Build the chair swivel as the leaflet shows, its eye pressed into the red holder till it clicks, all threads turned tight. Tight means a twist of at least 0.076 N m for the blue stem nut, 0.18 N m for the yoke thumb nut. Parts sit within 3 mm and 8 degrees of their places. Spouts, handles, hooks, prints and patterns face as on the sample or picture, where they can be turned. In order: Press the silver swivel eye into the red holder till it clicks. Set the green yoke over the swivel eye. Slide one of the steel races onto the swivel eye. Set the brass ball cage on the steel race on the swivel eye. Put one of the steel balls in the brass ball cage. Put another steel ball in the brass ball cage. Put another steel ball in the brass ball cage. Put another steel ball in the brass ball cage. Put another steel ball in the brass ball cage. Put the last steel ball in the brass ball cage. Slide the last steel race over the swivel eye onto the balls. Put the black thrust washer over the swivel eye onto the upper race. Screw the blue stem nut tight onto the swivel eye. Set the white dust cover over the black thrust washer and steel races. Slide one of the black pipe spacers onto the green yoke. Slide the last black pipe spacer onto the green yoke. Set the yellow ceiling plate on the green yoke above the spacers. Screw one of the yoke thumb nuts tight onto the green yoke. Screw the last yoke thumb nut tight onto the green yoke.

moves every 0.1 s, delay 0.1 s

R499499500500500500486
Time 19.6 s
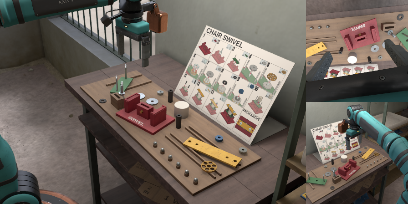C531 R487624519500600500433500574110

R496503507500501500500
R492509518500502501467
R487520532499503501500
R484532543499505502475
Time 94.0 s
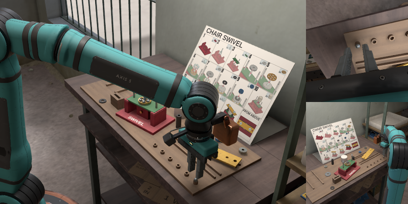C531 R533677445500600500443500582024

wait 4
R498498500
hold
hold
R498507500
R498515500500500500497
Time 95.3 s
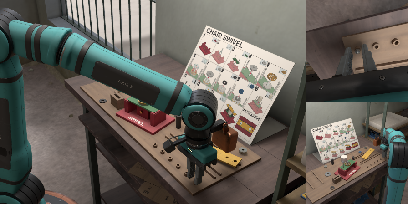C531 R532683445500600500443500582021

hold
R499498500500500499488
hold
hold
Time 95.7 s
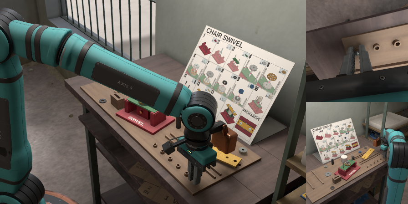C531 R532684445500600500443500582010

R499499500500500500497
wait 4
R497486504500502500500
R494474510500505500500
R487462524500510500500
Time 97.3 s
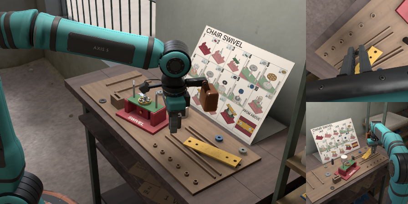C531 R516661478500600500490500599010

R468479565501528500500
R468480565501528500500
R468483565501527500500
R468487565501528501500
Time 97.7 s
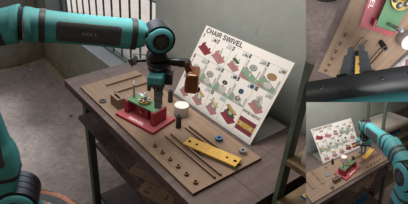C531 R504653504501600499528500596010

R468493565501528501500
R471506559501525501500
R475517550501521500500
R483525533501514500500
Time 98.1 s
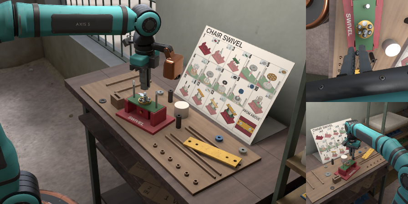C531 R495652524500600499555500584010

R491525518501508500500
R496517507
R499508502
hold
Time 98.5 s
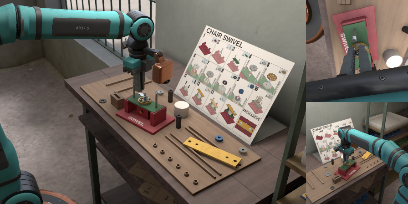C531 R491660533500600500565500576010

hold
hold
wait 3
R499500499
hold
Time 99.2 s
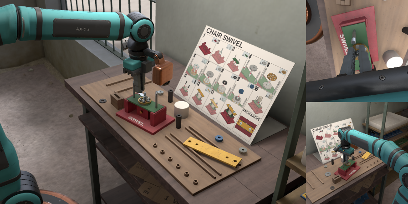C531 R491660533500600500565500576010

hold
hold
R500500500
R500503500
R500509500
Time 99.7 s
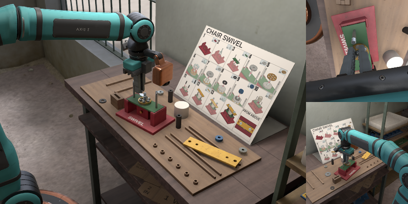C531 R491661533500600500565500576010

R500514500
R499514500
R499511499
R499506499
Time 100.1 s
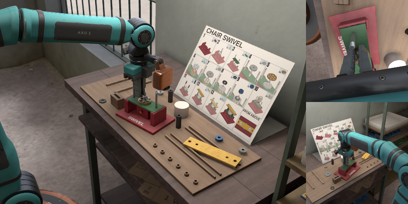C531 R491666533500600500565500576010

hold
hold
hold
R499499500500500500508
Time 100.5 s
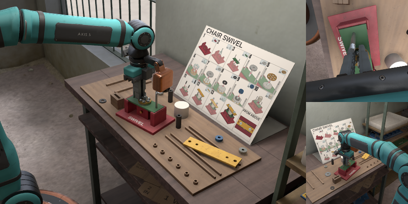C531 R491667533500600500565500576010

hold
R499497500
R499485500
R499470501500499500503
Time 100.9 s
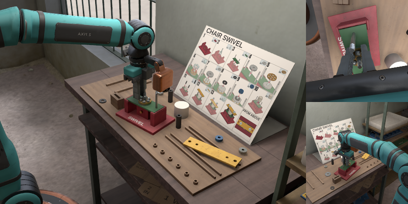C531 R491666533500600500565500576018

R499452505500495500500
R498444512500489500511
R497454525500477500500
R495475537500466500510
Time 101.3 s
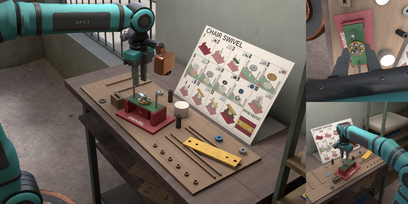C531 R491649537500600500555500583032

R495504546500459500500
R495527549500457500510
R495545548500457500500
R495554546500459500505
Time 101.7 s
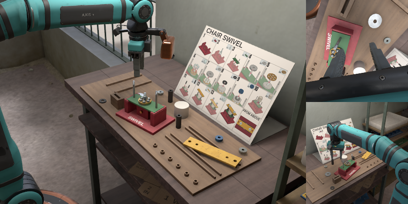C531 R490652552500600499514500599052

R495556539501465500500
R495554531501472500500
R497546520501481500500
R498536511501489500500
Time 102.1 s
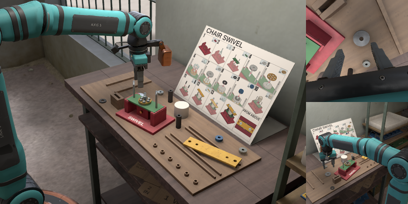C531 R489672565500600499473501596057

R499520504
R499508500
hold
hold
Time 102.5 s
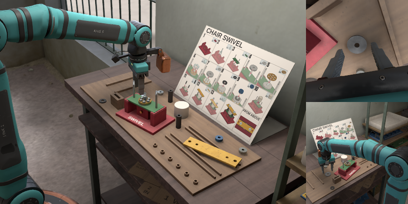C531 R489679567500600500466500594057

hold
R500508500
R500515500
R500519500
R500516500
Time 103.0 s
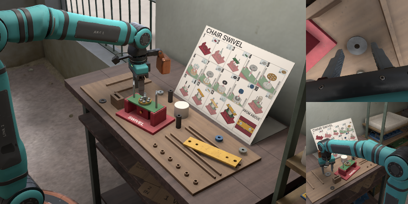C531 R489682567500600500467500594057

R500509499500500500500
R500504499
hold
R499499500500500500482
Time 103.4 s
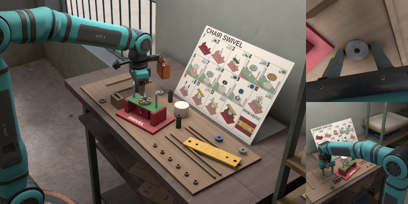C531 R489686567500600500467500594057

R499499500
hold
hold
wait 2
R500487498500500500490
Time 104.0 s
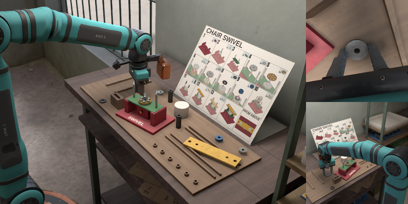C531 R489686567500600500467500594045

R501473494
R502458485500498500500
R504451474500497500500
R506451461500495500500
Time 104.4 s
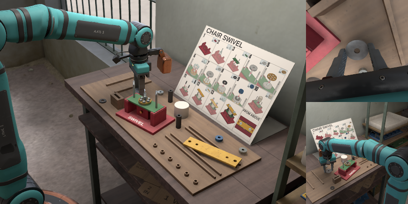C531 R490675563500600500465500594045

R508453452500495500500
R509458445500494500500
R510463442499494499500
R510472443499493499500
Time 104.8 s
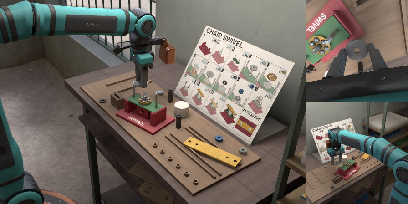C531 R493659545500600501459499591045

R509481448499494500500
R507496462499496500500
R504508477499497500500
R501511489
